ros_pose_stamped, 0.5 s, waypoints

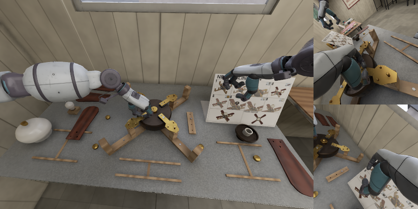R 645 -264 274, 1 0 -100, 85 52 1, 22, tips 24 28 133, 25 87 135, 9 54 92. L 561 147 119, 0 -7 -100, 2 100 -7, 2, tips 24 -42 133, 27 -73 136, 9 -54 88. Base. Camera 217 13 619, 66 11 -75, 16 -99 0
right_pose: {position: {x: 0.6452, y: -0.2637, z: 0.2740}, orientation: {x: 0.490, y: 0.872, z: 0.004, w: 0.004}}
right_gripper: {position: 0.0221}
right_thumb: {thumb_x: 0.0243, thumb_y: 0.0282, thumb_z: 0.1334}
right_index: {index_x: 0.0251, index_y: 0.0872, index_z: 0.1348}
right_middle: {middle_x: 0.0087, middle_y: 0.0542, middle_z: 0.0924}
left_pose: {position: {x: 0.5612, y: 0.1468, z: 0.1186}, orientation: {x: 0.011, y: 0.999, z: -0.035, w: 0.002}}
left_gripper: {position: 0.0015}
left_thumb: {thumb_x: 0.0241, thumb_y: -0.0417, thumb_z: 0.1330}
left_index: {index_x: 0.0270, index_y: -0.0729, index_z: 0.1357}
left_middle: {middle_x: 0.0088, middle_y: -0.0544, middle_z: 0.0879}
base: {forward: 0.0000, left: 0.0000, turn_left: 0.000}

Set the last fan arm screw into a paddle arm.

right_gripper: {position: 0.0220}
right_thumb: {thumb_x: 0.0244, thumb_y: 0.0282, thumb_z: 0.1334}
right_index: {index_x: 0.0250, index_y: 0.0872, index_z: 0.1348}
right_middle: {middle_x: 0.0088, middle_y: 0.0542, middle_z: 0.0925}
left_pose: {position: {x: 0.5613, y: 0.1464, z: 0.1285}, orientation: {x: 0.013, y: 0.999, z: -0.035, w: 0.002}}
left_gripper: {position: 0.0066}
left_thumb: {thumb_x: 0.0241, thumb_y: -0.0384, thumb_z: 0.1330}
left_index: {index_x: 0.0264, index_y: -0.0775, index_z: 0.1347}
left_middle: {middle_x: 0.0088, middle_y: -0.0543, middle_z: 0.0915}
